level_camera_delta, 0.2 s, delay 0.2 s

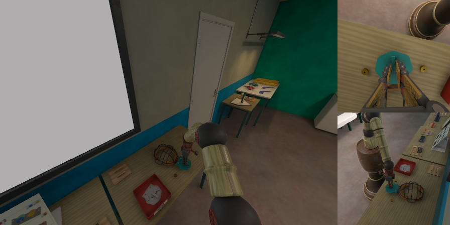R 146 864 612, 0 100 0, -52 0 -86, 13. Base. Camera 1770, 0 51 86, 100 0 0

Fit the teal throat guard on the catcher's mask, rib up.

R500508500500500500493 B500500500
